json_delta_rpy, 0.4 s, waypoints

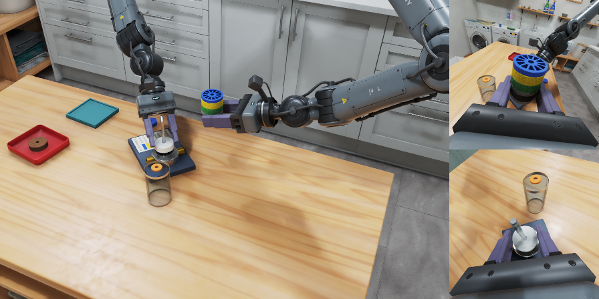R 370 5 87, 21 68 -70, 96 -29 0, 50. L 291 114 199, 56 -79 -26, -82 -58 0, 51. Base. Camera 802 849 809, -47 -63 -63, -81 59 1

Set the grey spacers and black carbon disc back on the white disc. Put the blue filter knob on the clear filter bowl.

{"right": {"position": {"x": -0.3, "y": -0.4, "z": -10.5}, "rotation": {"roll": -0.1, "pitch": 0.0, "yaw": 0.0}, "grip": 0.47}, "left": {"position": {"x": 0.1, "y": 0.2, "z": 0.2}, "rotation": {"roll": 0.0, "pitch": 0.0, "yaw": 0.1}, "grip": 0.47}, "base": {"forward": -0.1, "left": 0.2, "turn_left": 0.0}}
